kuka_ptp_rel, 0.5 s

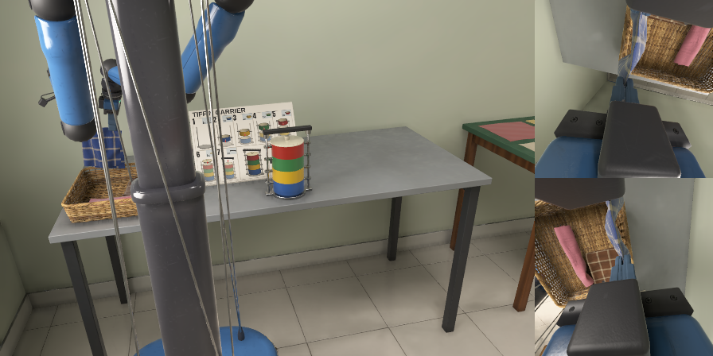R joints -46 35 69 0 -87 -44, 513 223 250, 20 20 -96, 98 -2 20, 2. L joints 19 12 105 7 -106 -108, 517 337 249, 21 -6 -98, -98 2 -21, 5. Torso joints 840. Base. Camera -1097 -84 715, 90 -15 -42, -18 -98 -4

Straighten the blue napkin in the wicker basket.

R: PTP_REL {A1 4.19, A2 8.61, A3 -15.13, A4 -0.41, A5 8.29, A6 -4.40}
R: GRIP(0.0)
L: PTP_REL {A1 -2.82, A2 8.37, A3 -11.70, A4 -0.27, A5 5.84, A6 2.08}
L: GRIP(6.4)
